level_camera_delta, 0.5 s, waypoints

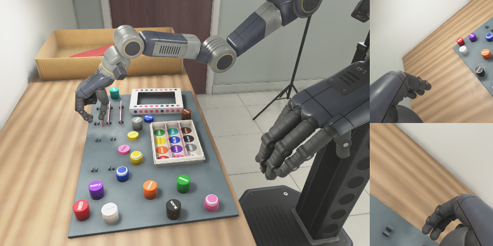R -246 457 676, 0 100 0, -98 0 -21, 14, tips 15 33 124, 24 62 125, 7 61 125, -10 40 66, -22 39 59. L 170 253 292, 0 100 0, 99 0 17, 96, tips 15 12 123, 21 -106 124, 4 -106 125, -13 -107 122, -28 -104 102. Base. Camera 513, 1 57 82, 100 -3 0

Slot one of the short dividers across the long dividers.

R498518504500500501499t500500500r500500500l500500500 L500500500 B500500500
